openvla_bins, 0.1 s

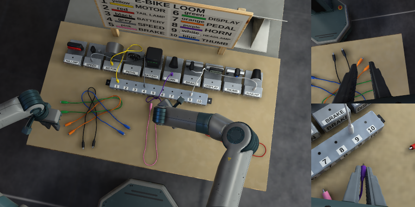R 113 43 1478, 34 -1 94, 55 81 -19, 12. L -425 95 1292, -2 38 92, -98 -18 5, 28. Base. Camera 2308, -1 -22 -98

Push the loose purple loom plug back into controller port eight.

128 125 122 126 125 150 1 128 128 128 128 128 128 55 128 128 128
